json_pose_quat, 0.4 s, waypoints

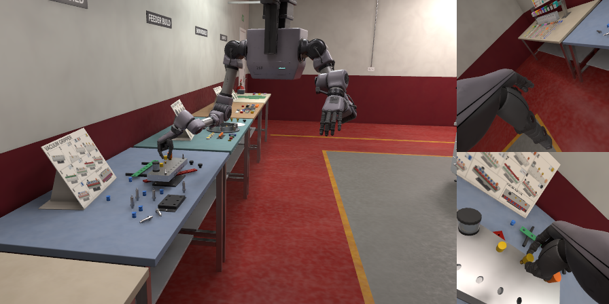R 435 -438 119, 0 0 -100, 25 -97 0, 4, tips 14 33 124, 21 58 125, 5 45 63, -12 43 56, -28 40 51. L 498 375 336, 0 0 -100, -100 0 0, 96, tips 15 12 123, 26 -105 124, 5 -106 125, -16 -106 122, -40 -102 103. Base. Camera 2029 629 615, -89 -40 -24, -41 91 1
{"right": {"position": [0.435, -0.438, 0.119], "rotation": [0.000, 0.992, 0.124, -0.002], "gripper": 0.004, "thumb": [0.014, 0.033, 0.124], "index": [0.021, 0.058, 0.125], "middle": [0.005, 0.045, 0.063], "ring": [-0.012, 0.043, 0.056], "little": [-0.028, 0.040, 0.051]}, "left": {"position": [0.498, 0.375, 0.336], "rotation": [0.001, -0.707, 0.707, 0.000], "gripper": 0.096, "thumb": [0.015, 0.012, 0.123], "index": [0.026, -0.105, 0.124], "middle": [0.005, -0.106, 0.125], "ring": [-0.016, -0.106, 0.122], "little": [-0.040, -0.102, 0.103]}, "base": [0.000, 0.000, 0.000]}

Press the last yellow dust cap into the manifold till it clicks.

{"right": {"position": [0.435, -0.438, 0.115], "rotation": [0.001, 0.992, 0.127, -0.002], "gripper": 0.000, "thumb": [0.018, 0.049, 0.119], "index": [0.020, 0.042, 0.118], "ring": [-0.012, 0.042, 0.056], "little": [-0.027, 0.040, 0.051]}, "left": {"rotation": [0.000, -0.707, 0.707, 0.000]}}
